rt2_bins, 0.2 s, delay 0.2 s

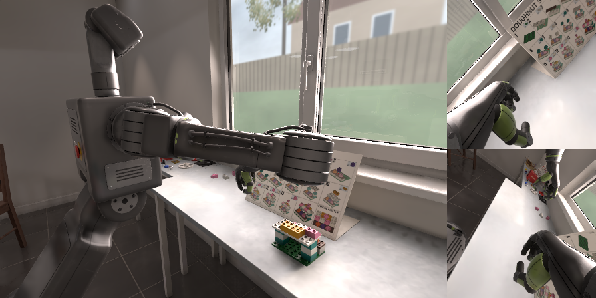R 402 -132 891, 0 0 -100, 30 95 0, 5, tips 18 32 106, 18 62 108, 6 44 74, -10 40 66, -21 39 60. L 468 180 933, 0 0 -100, -96 27 0, 30, tips 16 -15 109, 16 -76 108, 6 -44 74, -10 -40 66, -21 -39 59. Base. Camera -132 -703 1234, 60 77 -22, 78 -62 -3

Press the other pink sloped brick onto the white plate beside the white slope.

0 128 128 128 128 128 128 239 128 128 128 128 128 128 128 128 128 128 128 128 128 128 128 149 153 114 128 127 136 210 128 130 128 128 130 128 128 128 128 128 128 128 128 128 128 128 128 128
